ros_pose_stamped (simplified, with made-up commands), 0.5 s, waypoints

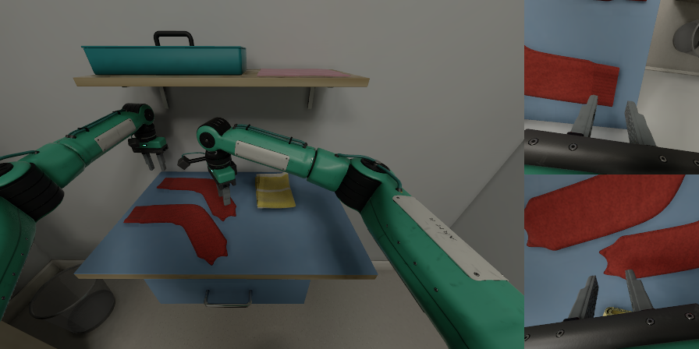R 593 121 905, 0 0 -100, 86 51 0, 38. L 777 421 903, -1 0 -100, 6 100 0, 38. Base. Head 0 33. Camera 145 2 1286, 83 0 -55, 0 -100 0
right_pose: {position: {x: 0.5934, y: 0.1215, z: 0.9048}, orientation: {x: 0.497, y: 0.868, z: 0.002, w: 0.001}}
right_gripper: {position: 0.0377}
left_pose: {position: {x: 0.7774, y: 0.4210, z: 0.9035}, orientation: {x: -0.029, y: -1.000, z: -0.001, w: 0.003}}
left_gripper: {position: 0.0378}
base: {forward: 0.0000, left: 0.0000, turn_left: 0.000}
head: {pan: -0.001, tilt: 0.579}

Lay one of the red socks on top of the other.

right_pose: {position: {x: 0.5943, y: 0.1225, z: 0.8335}, orientation: {x: 0.497, y: 0.868, z: 0.001, w: 0.001}}
left_pose: {position: {x: 0.7796, y: 0.4190, z: 0.8328}, orientation: {x: -0.029, y: -1.000, z: -0.001, w: 0.003}}
base: {forward: 0.0000, left: -0.0001, turn_left: -0.001}
